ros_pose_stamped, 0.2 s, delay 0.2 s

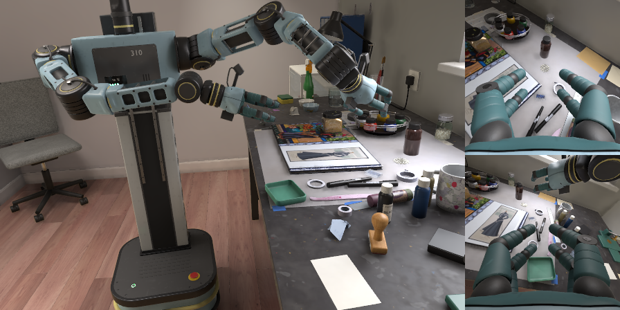R 417 390 221, 12 93 -36, 96 -2 29, 19, tips 19 -18 131, 19 17 131, -19 17 131, -19 -17 131. L 425 668 209, -41 69 -59, 82 56 8, 49, tips 19 33 131, 19 -33 131, -19 -33 131, -19 33 131. Camera 1258 179 457, -92 11 -38, 15 99 -7
right_pose: {position: {x: 0.4169, y: 0.3900, z: 0.2215}, orientation: {x: -0.527, y: -0.634, z: -0.479, w: 0.301}}
right_gripper: {position: 0.0190}
right_thumb: {thumb_x: 0.0186, thumb_y: -0.0178, thumb_z: 0.1310}
right_index: {index_x: 0.0186, index_y: 0.0175, index_z: 0.1312}
right_middle: {middle_x: -0.0186, middle_y: 0.0175, middle_z: 0.1312}
right_ring: {ring_x: -0.0186, ring_y: -0.0174, ring_z: 0.1312}
left_pose: {position: {x: 0.4245, y: 0.6682, z: 0.2094}, orientation: {x: -0.401, y: -0.797, z: -0.243, w: 0.379}}
left_gripper: {position: 0.0495}
left_thumb: {thumb_x: 0.0186, thumb_y: 0.0326, thumb_z: 0.1312}
left_index: {index_x: 0.0186, index_y: -0.0330, index_z: 0.1311}
left_middle: {middle_x: -0.0186, middle_y: -0.0330, middle_z: 0.1311}
left_ring: {ring_x: -0.0186, ring_y: 0.0331, ring_z: 0.1311}

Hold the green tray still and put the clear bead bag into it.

right_pose: {position: {x: 0.4170, y: 0.3899, z: 0.2213}, orientation: {x: -0.528, y: -0.633, z: -0.479, w: 0.301}}
right_gripper: {position: 0.0191}
right_thumb: {thumb_x: 0.0186, thumb_y: -0.0174, thumb_z: 0.1304}
right_index: {index_x: 0.0186, index_y: 0.0173, index_z: 0.1312}
right_middle: {middle_x: -0.0186, middle_y: 0.0174, middle_z: 0.1312}
right_ring: {ring_x: -0.0186, ring_y: -0.0173, ring_z: 0.1312}
left_pose: {position: {x: 0.4271, y: 0.6801, z: 0.2072}, orientation: {x: -0.452, y: -0.742, z: -0.261, w: 0.422}}
left_gripper: {position: 0.0492}
left_thumb: {thumb_x: 0.0186, thumb_y: 0.0328, thumb_z: 0.1312}
left_index: {index_x: 0.0186, index_y: -0.0327, index_z: 0.1313}
left_middle: {middle_x: -0.0186, middle_y: -0.0327, middle_z: 0.1313}
left_ring: {ring_x: -0.0186, ring_y: 0.0327, ring_z: 0.1313}
